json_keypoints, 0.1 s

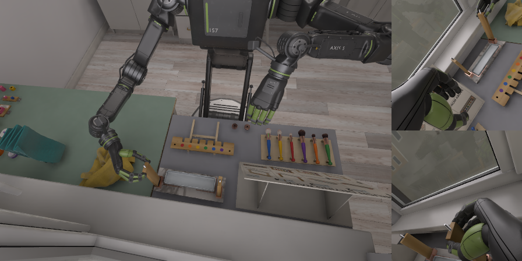R 636 -199 212, -2 93 -35, 100 1 -2, 31, tips 14 25 124, 21 70 125, 5 71 125, -12 68 122, -28 68 109. L 411 144 291, 0 0 -100, -92 39 0, 38, tips 15 -20 125, 21 -73 125, 4 -73 126, -12 -74 122, -27 -76 109. Base. Camera 819 71 871, -46 -17 -87, -20 98 -8
{"right": {"points": [637.8, -311.5, 254.8, 610.7, -199.5, 212.8, 661.3, -199.2, 211.6], "thumb": [14.1, 24.7, 124.1], "index": [20.9, 69.6, 125.0], "middle": [4.8, 70.9, 125.0], "ring": [-12.5, 67.8, 121.9], "little": [-27.6, 67.7, 109.3]}, "left": {"points": [411.0, 144.3, 411.4, 384.6, 155.5, 291.3, 437.7, 132.7, 291.4], "thumb": [15.1, -20.3, 124.5], "index": [21.0, -72.8, 125.4], "middle": [4.1, -73.5, 125.6], "ring": [-12.4, -73.8, 121.7], "little": [-27.3, -76.0, 109.1]}, "base": [0.0, 0.0, 0.000]}

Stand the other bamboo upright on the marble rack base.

{"right": {"points": [637.6, -310.0, 251.9, 617.4, -197.8, 210.4, 652.8, -197.4, 209.4], "thumb": [16.1, 48.7, 117.1], "index": [20.4, 55.8, 121.1], "middle": [5.0, 63.0, 122.2], "ring": [-12.1, 65.6, 121.5], "little": [-27.4, 68.4, 109.3]}, "left": {"points": [411.0, 144.6, 411.3, 384.6, 155.6, 291.3, 437.5, 132.9, 291.4], "thumb": [14.8, -20.0, 125.0], "index": [20.9, -73.0, 125.4], "middle": [4.1, -73.4, 125.7], "ring": [-12.4, -74.2, 121.7], "little": [-27.2, -75.8, 109.1]}}
